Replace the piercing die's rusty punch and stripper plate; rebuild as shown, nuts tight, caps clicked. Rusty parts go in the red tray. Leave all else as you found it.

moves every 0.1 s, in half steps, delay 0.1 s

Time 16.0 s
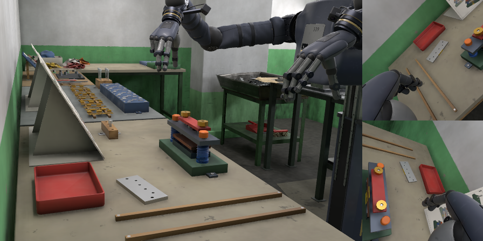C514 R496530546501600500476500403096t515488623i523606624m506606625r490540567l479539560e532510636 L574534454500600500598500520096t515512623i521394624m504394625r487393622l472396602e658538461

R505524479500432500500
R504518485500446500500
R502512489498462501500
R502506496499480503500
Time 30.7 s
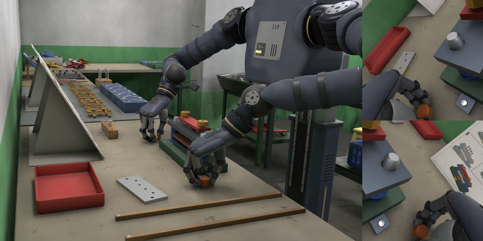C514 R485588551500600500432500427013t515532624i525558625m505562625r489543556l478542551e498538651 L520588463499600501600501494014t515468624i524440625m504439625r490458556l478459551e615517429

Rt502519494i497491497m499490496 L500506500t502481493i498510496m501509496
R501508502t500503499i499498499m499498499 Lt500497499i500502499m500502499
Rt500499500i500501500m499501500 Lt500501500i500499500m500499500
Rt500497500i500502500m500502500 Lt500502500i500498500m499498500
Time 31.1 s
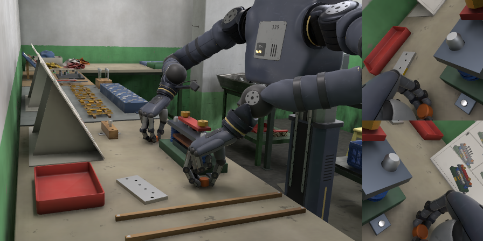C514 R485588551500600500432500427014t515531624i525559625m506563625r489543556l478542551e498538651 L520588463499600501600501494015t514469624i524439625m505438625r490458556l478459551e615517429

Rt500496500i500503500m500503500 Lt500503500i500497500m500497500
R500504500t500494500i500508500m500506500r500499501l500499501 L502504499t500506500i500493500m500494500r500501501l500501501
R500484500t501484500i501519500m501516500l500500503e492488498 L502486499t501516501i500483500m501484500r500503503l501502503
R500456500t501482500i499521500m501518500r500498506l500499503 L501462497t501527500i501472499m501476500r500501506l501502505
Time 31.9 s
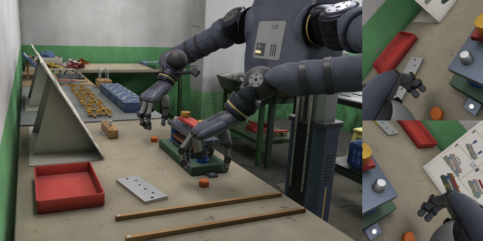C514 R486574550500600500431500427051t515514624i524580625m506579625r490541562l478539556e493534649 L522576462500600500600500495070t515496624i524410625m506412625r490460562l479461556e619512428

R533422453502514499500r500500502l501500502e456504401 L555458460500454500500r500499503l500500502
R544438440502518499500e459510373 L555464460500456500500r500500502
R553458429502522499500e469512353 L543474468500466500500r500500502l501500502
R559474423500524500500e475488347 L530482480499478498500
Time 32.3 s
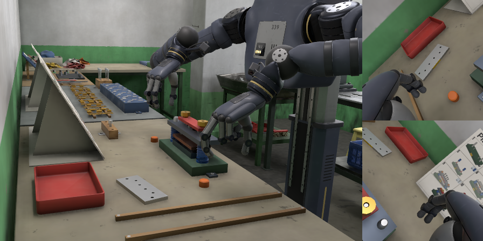C514 R493556541501600500424501435047t516516624i524578625m506577625r490540566l479539559e485535629 L533566454499600500596501527068t515495624i523412626m506412625r490460565l478461558e631505430

R558482421501524502500e478462352 L515492490501490497500l500500501
R558486421501526502500e486444357
R559492420502528499500e494418361 L500500500500500500500
R557502427500526500500e502406377
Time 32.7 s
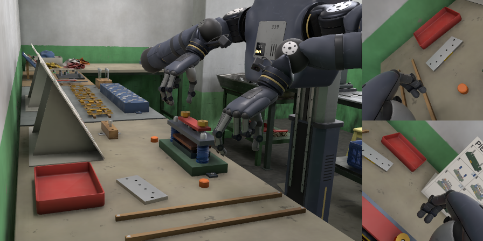C514 R506552524500600500413500451047t516516624i524578625m506577625r490540566l479539560e480528596 L537563451500600500593500537068t515495624i523412626m506412625r490460566l479461560e635503431

R539534451500516500500e505432426
R520566476499506498500e503458469
R505568494e499476491
R498550501e498496501
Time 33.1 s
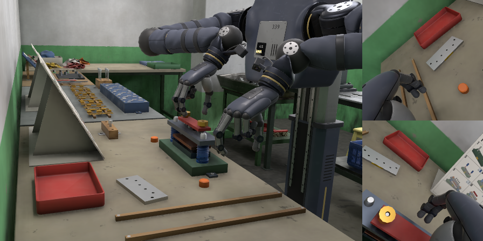C514 R515559512500600501407500463047t516516624i524578625m506577625r490540566l479539560e480513577 L537563451499600500593500537068t515495624i523412626m506412625r490460566l478461560e635503431

R498524501
hold
hold
R501500502
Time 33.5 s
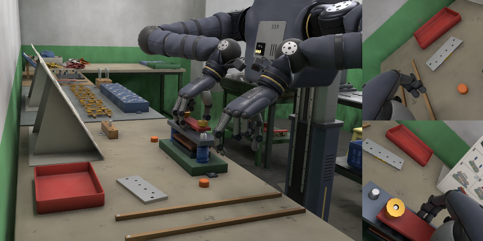C514 R515566512501600500407501463047t516516624i524578625m506577625r490540566l479539560e480512578 L537563451500600500593500537068t515495624i523412626m506412625r490460566l478461560e635503431

hold
hold
R500502500t499504500i500495500m500495500
hold
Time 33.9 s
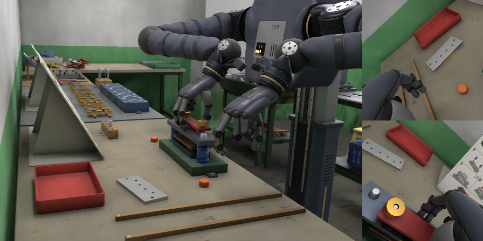C514 R515566512501600500407501463047t516516624i524578625m506577625r490540566l479539560e480512578 L537563451500600500593500537068t515495624i523412626m506412625r490460566l478461560e635503431

R500502500m500495500
Rt500504500i500496500m500495500
Ri500496500
Rm500496500
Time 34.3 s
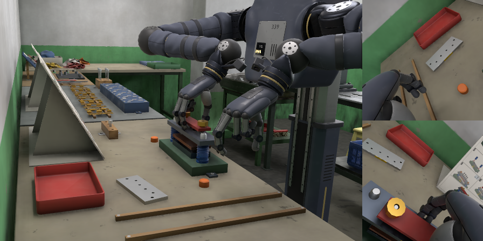C514 R515566512501600500407501463037t515520624i524573625m506571625r490540566l479539560e480512578 L537563451500600500593500537068t515495624i523412626m506412625r490460566l478461560e635503431

Rt500503500i500496500m500501500
hold
Rt501506499m500496499
Rt502525493i498488497m500486496r500501498l500500498
Rt505540483i497479493m499479491r500500497
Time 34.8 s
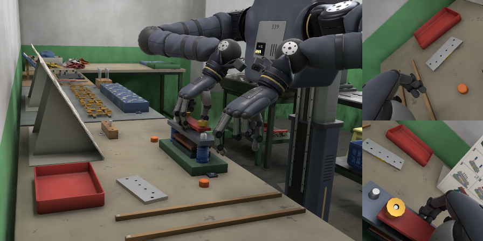C514 R515566512500600500407500463031t515523624i524570625m506569625r490540566l479539559e480512578 L537563451500600500593500537068t515495624i523412626m506412625r490460566l478461560e635503431

Rt505544478i497476491m499477489l501500497
Rt506545478i497475491m499477489r500500497l501501497 L500498500
Rr500500497
Rm499478490r500500497l501501498
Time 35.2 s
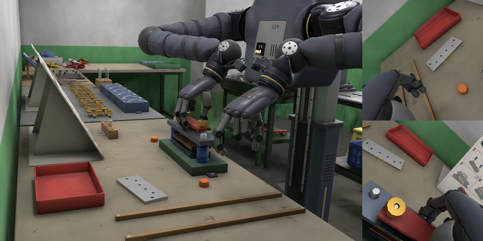C514 R515566512500600500407500463026t515526624i524568624m506567624r490540562l479540556e480513578 L537563451500600500593500537068t515495624i523412626m506412625r490460566l478461560e635503431

Rr500500497l500500498
R500498500
R500488500r500501497l500500498
R500476500
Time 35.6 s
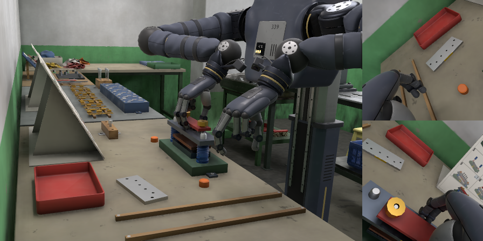C514 R515566512500600500407500463026t515526624i524568625m507567625r490540559l479540553e480513578 L537563451500600500593500537068t515495624i523412626m506412625r490460566l478461560e635503431

R500460500e495462496
R502444499i497477491m498477489r500501499l500501499e493436493
R502424499e498418489
R499420503e499414498 L502498506
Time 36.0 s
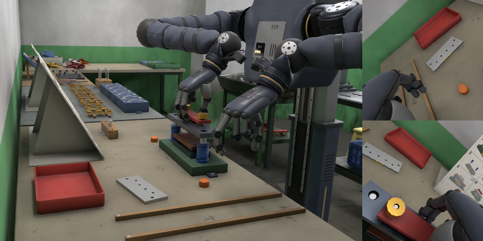C514 R515559512501600501407501463026t515526624i524567625m506566625r490541557l478541552e480506577 L537563451500600500593500537068t515495624i523412626m506412625r490460566l478461560e635503431

R491422511t506545477r500501499l500501499e494414516 L493496525
R478428525e491428536 L481492547
R457452547e482458566 L471486571
R442478567e474484593 L466482589e411530484
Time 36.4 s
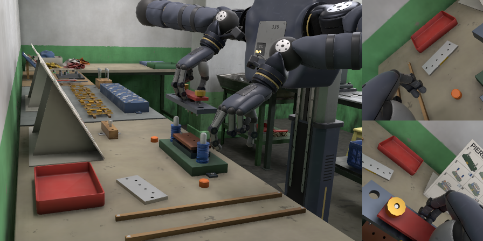C514 R511545515501600500407501463026t516526624i524567625m506566625r490542556l478542551e478490580 L534562457499600500593500537068t515495624i523412626m506412625r490460566l478461560e631505430

R435492574e477496608 L462484597e392532487
R435492572e486498610 L461488598
R437492570e494500614 L464492595
R440492568e502500613 L465496594
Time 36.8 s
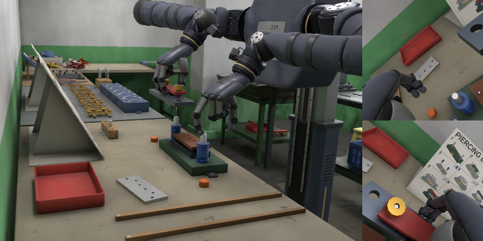C514 R497546531501600500407501463026t516526624i524567625m505566625r490542556l478542551e473489603 L525559479500600500593500537068t515495624i523412626m506412625r490460566l478461560e608512427

R441492570e511510611 L465498594
R440490571e520512613 L464500595
R437490570e527510610 L464510595
R438490569499500503500e534506603 L466526589
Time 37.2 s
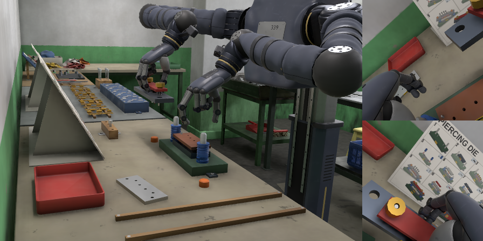C514 R483546547501600501407501463026t516526624i524567625m505566625r490542556l478542551e476491629 L517559500499600500593500537068t515495624i523412626m506412625r490460566l478461560e579520434

R445490565e538502590 L479550561
R454490556e537504579 L493568532
R465488541e531502552 L501562512
R479488526e521498534 L504548502
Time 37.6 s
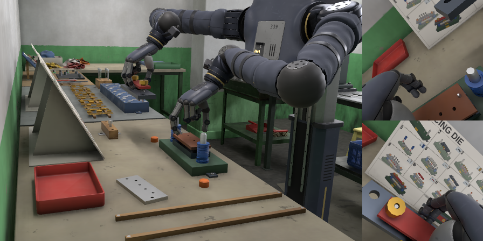C514 R470547561501600500407501463026t516526624i524567625m505566625r490542556l478542551e484493649 L513571512500600500593500537068t515495624i523412626m506412625r490460566l478461560e566528445

R489488512e510500515 L503524498
Re503498508 L503506498
hold
hold
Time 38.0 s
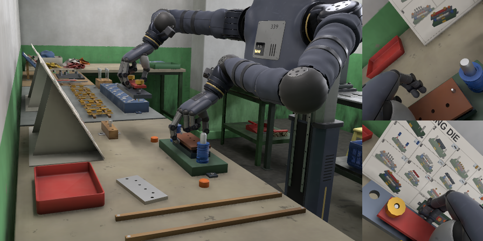C514 R468547563500600500407501463026t516526624i524567625m505566625r490542556l478542551e487494654 L513576512500600500593500537068t515495624i523412626m506412625r490460566l478461560e567531445

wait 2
R504486499
R507484500 L506496501
hold
L504498499
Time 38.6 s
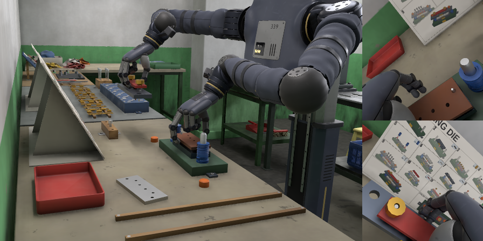C514 R468547563500600501407501463026t516526624i524567625m505566625r490542556l478542551e487494654 L513576512500600500593500537068t515495624i523412626m506412625r490460566l478461560e567531445

hold
hold
L503502501t500494500i500504500m500505500
hold
R504488499 Lt500494500i500504500m500505500
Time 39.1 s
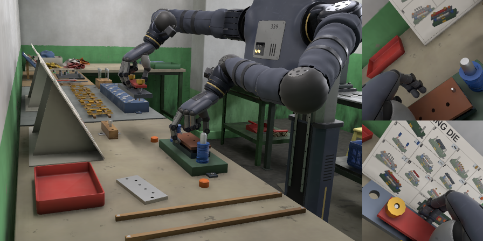C514 R468547563500600501407501463026t516526624i524567625m505566625r490542556l478542551e487494654 L513576511500600500593500537066t515494624i523413626m506413625r490460566l478461560e568531445

Lt500495500i500504500m500505500
Lt500496500i500504500m500505500
Lt500501500i500505500m500505500
Lt500501500i500505500m501500500
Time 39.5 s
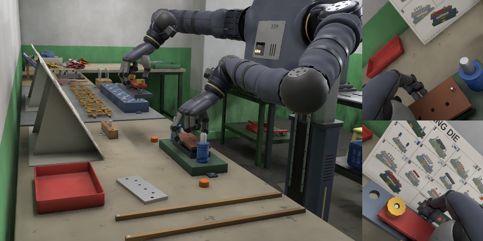C514 R468547563500600501407501463026t516526624i524567625m505566625r490542556l478542551e487494654 L513576512500600500593500537054t515488624i523419626m506419625r490460566l478461560e568531445

Lt500496500i500501500m500502500
L504500499t501484498i500505499m500506498r500500497l501499498
L504498499t501474496i499509498m499511497
L503484501t502473495i499512498m499512497r500500497l501500497
L502470499t502473495i499514498m499514497r500500497l501500498
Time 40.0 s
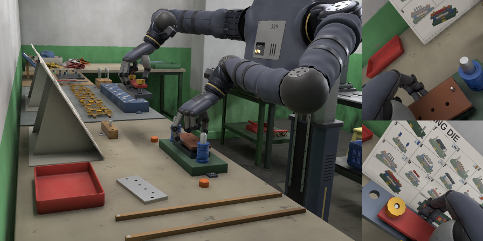C514 R468547563500600501407501463026t516526624i524567625m505566625r490542556l478542551e487494654 L513576511500600500593500537051t515486624i523420625m506420625r490460564l479460558e568531445

L502452499r500500497l500500498
L499436496m500514497r500500497l500500498
L485430471t501473494i499513498r500500497l500500498
L470434446500498500500
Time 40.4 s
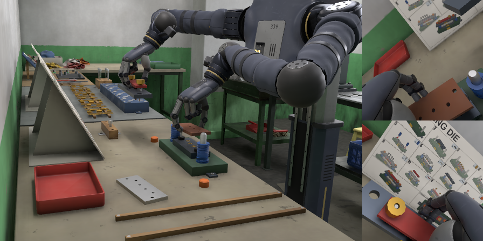C514 R468547563500600501407501463026t516526624i524567625m505566625r490542556l478542551e487494654 L512565511500600500593500537050t516486624i524421625m506421625r490460560l479460555e566528445

L455458424500496500500r500499497l500499498e526460467
R503488498e499496498 L447484413500496500500e534470469
Re500494500 L443500410e536482475
L444508412499498503500t500473494r500499499l500499498e531486481
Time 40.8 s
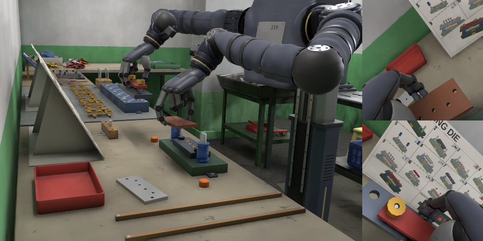C514 R468547563500600501407501463026t516526624i524567625m505566625r490542556l478542551e487494654 L501559493501600500592499539050t516486624i524421625m506421625r490459558l478460553e571520438

L446516411499496503500
L446518411498494501500
L445522414r499499499
L445524414499496503500
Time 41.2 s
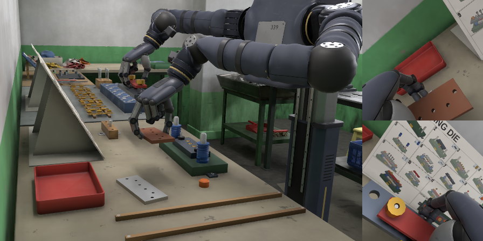C514 R468547563500600501407501463026t516526624i524567625m505566625r490542556l478542551e487494654 L487563474501600500591499542050t515486624i524421625m506421625r490458557l478459551e575518436

L446524415499496503500
L449522419499496503500e486502507
L460518435e483498507
L474510455498498501500e487500506
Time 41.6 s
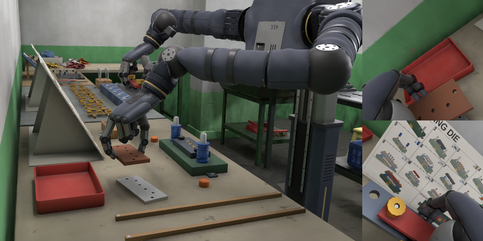C514 R468547563500600501407501463026t516526624i524567625m505566625r490542556l478542551e487494654 L475570455500600500590500545050t515486624i524421625m506421626r490458556l478459551e574519437

L486502480e489500505
Lt503473494r500499500e498498501
hold
hold
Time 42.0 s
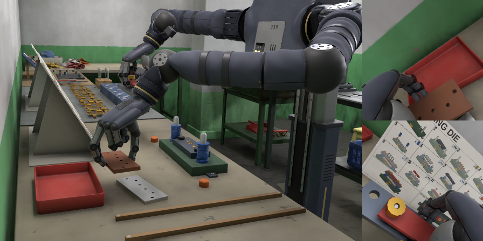C514 R468547563500600501407501463026t516526624i524567625m505566625r490542556l478542551e487494654 L472571451500600500589500545050t515486624i524421625m506421626r490457556l478459551e572519438

hold
hold
L504496499 B500500498
B502500496
L506494501 B504500492
